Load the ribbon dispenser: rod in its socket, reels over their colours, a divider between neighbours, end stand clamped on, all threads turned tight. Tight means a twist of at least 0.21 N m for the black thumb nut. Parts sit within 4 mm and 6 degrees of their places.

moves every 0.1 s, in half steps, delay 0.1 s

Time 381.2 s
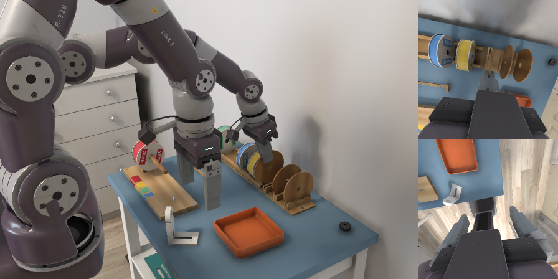C526 R491613424499600499548500412094e456502396 L531640508521597512549500413003e462544484

L385490483491500515500
L382498496493500514500
L380502503493500511500
L380504506495500509500
L382506504496500508500
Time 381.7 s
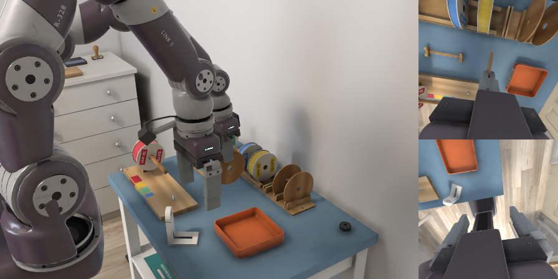C526 R491613424499600499548500412094e456502396 L506638505512599506548499412003e453532485

L382506499496500511500
L387506495495500512500
L393508493495500512500
L413508492496498511500
L437506493496498508500
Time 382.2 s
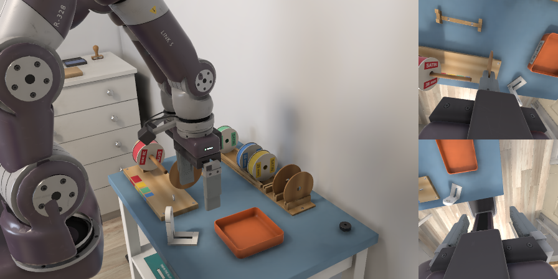C526 R491613424499600499548500412094e456502396 L477640505505600502548500412003e442523488

L466502497
hold
L496498498
hold
hold
hold
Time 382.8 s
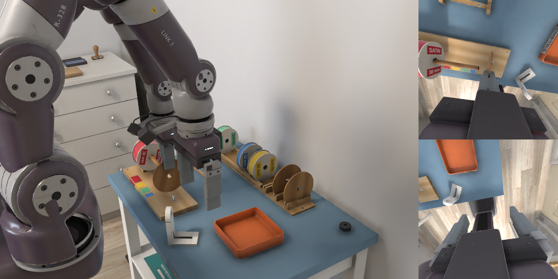C526 R491613424499600499548500412094e456502396 L468641504501600501549500413003e439522488

hold
L490498510
L482498522500502503500
L482498525
L487500521500500500500
L486498524
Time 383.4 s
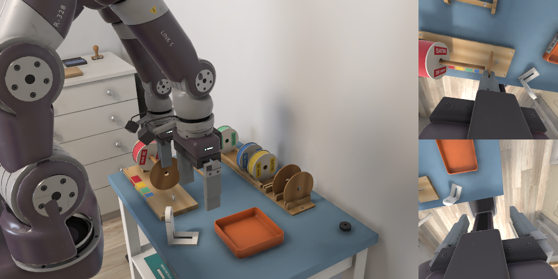C526 R491613424499600499548500412094e456502396 L466641507500600500548500412003e438522491

L483498530
L476498543
L468498555
L463498565
L464498563
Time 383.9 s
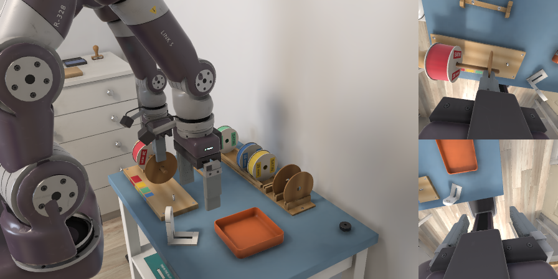C526 R491613424499600500548500412094e456502396 L461641517501600500548499412003e434523497

L471498550
L480496532501500502510
L488496517
hold
hold
